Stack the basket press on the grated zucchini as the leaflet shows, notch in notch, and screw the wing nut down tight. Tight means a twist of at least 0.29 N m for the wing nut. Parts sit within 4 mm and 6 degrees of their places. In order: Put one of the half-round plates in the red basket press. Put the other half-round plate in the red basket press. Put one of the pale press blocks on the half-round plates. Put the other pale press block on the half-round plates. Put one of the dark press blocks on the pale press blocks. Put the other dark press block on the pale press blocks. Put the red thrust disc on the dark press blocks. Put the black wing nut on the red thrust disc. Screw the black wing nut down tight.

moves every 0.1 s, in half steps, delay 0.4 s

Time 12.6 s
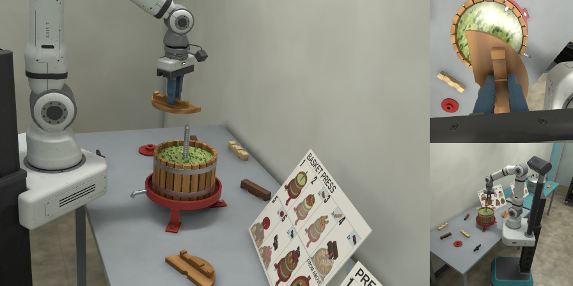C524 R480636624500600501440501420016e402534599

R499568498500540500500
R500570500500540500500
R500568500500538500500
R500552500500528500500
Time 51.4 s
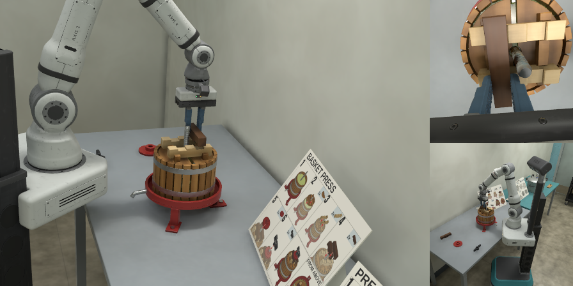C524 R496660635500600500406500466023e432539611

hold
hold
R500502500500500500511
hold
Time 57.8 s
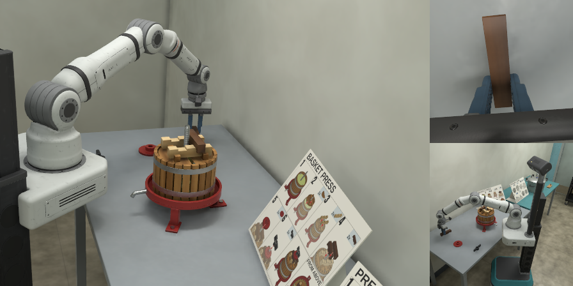C524 R495702748500600500402500482023e452597678

R490430404498496501500
R489436399498496501500
R490444397498496501500
R488450393498496501500
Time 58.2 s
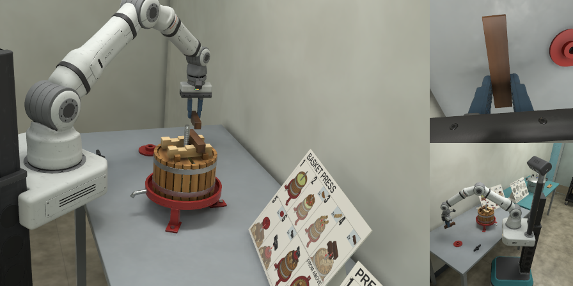C524 R493684733500600501402501479023e449576667

R486452392500496500500
R486452392500496500500
R489452392
R489452392497496500500
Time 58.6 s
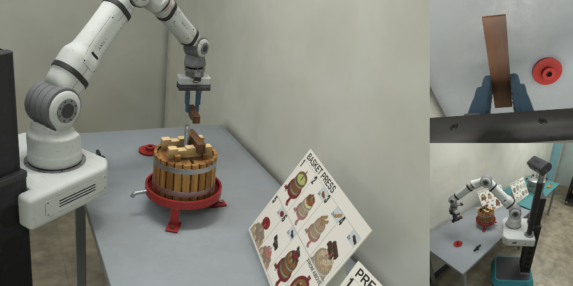C524 R491672712500600501403500477023e444560652

R489452392
R488452390498496501500
R488454390498496501500
R489454392498496501500
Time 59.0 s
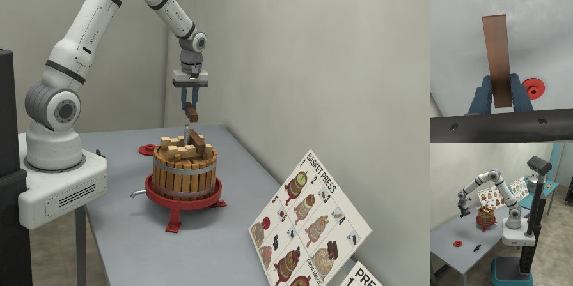C524 R489663690501600501403501474023e438547636

R489454392497496500500
R488456390498496501500
R487462389498496501500
R489468388500496500500
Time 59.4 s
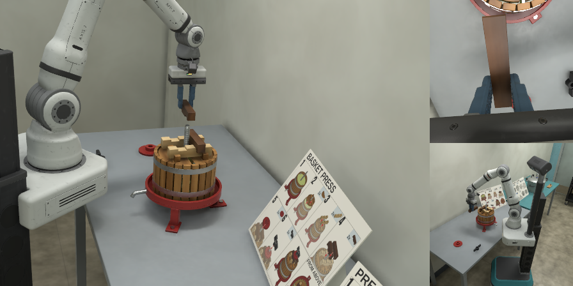C524 R487653668500600501404501472023e428539620

R490486389497496500500
R490510397497494500500
R494550433
R499576471498496501500
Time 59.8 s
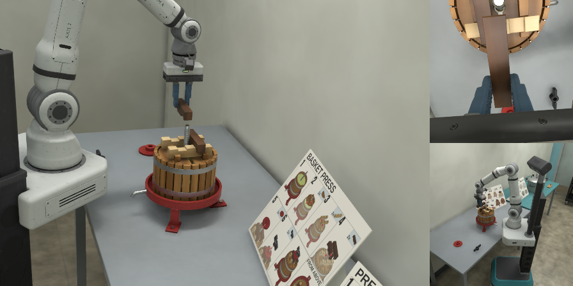C524 R484645645500600501405501469023e416535607

R502570496
R503544500
R499522498
R499512498
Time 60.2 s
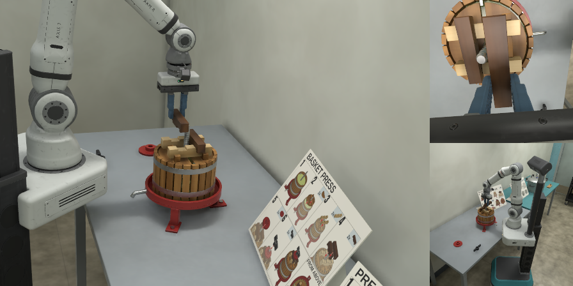C524 R483653631500600500406500466023e416535605

R501506502
hold
R500500500
hold
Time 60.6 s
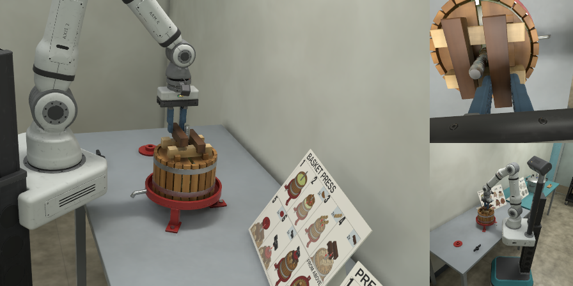C524 R483660631500600500406500465023e421536607

R500502500
R499508498
R500518497499498498500
R502524496
R502524499
